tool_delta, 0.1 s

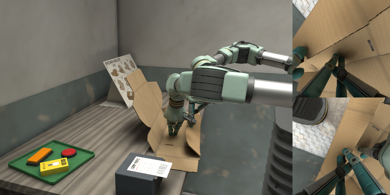R 206 402 968, -10 99 -9, -95 -7 30, 25, tips 0 34 130, 11 6 154, -15 4 154. L 118 444 945, -1 96 28, -31 27 -91, 23, tips 0 -33 131, 6 -13 154, -10 -5 154. Base. Camera 1286, 0 29 96, 100 0 0

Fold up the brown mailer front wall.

R499503504499500500509t500500500i505513502m501508501 L504506510497501500506t500500500i524511501m494497501 B500500500
